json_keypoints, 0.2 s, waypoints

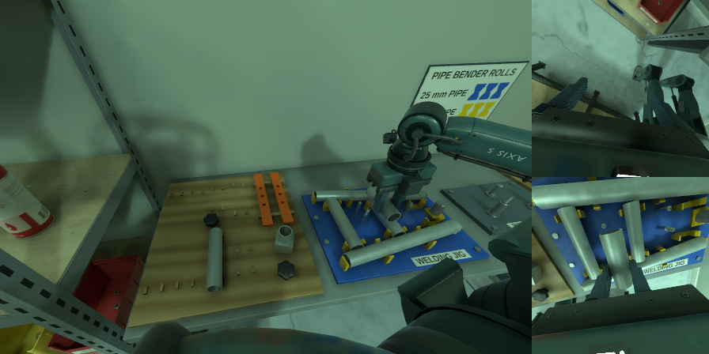R 294 -430 124, -3 -9 -100, -25 -96 9, 32. L 201 421 175, 0 0 -100, 8 -100 0, 110. Base. Head -24 40. Camera 107 -35 489, 70 -31 -64, -41 -91 0
{"right": {"points": [297.3, -419.3, 243.4, 300.8, -404.6, 121.6, 287.6, -454.7, 126.3]}, "left": {"points": [200.8, 420.5, 295.1, 206.2, 356.2, 174.8, 195.5, 485.8, 175.4]}, "base": [0.0, 0.0, 0.000], "head": [-0.417, 0.698]}

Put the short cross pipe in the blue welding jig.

{"right": {"points": [289.2, -469.6, 243.0, 291.1, -462.5, 121.4, 280.4, -503.0, 126.2]}, "left": {"points": [200.9, 420.3, 295.2, 206.2, 356.1, 174.9, 195.5, 485.6, 175.5]}, "base": [-0.1, 0.0, 0.000]}
